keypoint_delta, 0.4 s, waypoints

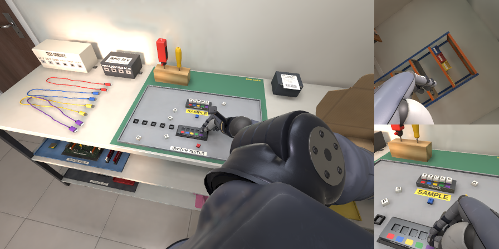R 68 588 464, -57 82 8, 23 6 97, 0, tips 15 40 124, 17 53 126, 6 44 74, -10 41 66, -22 39 60. L -600 83 15, -61 -13 78, 79 3 62, 96, tips 15 12 123, 21 -106 124, 4 -106 125, -13 -107 122, -28 -104 102. Base. Head -52 50. Camera 1480, 0 77 64, 100 0 0

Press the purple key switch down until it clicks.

R502523499499501495501501504t500504499i500494499m500500497r500500497l501500497 L500500500 B500500500
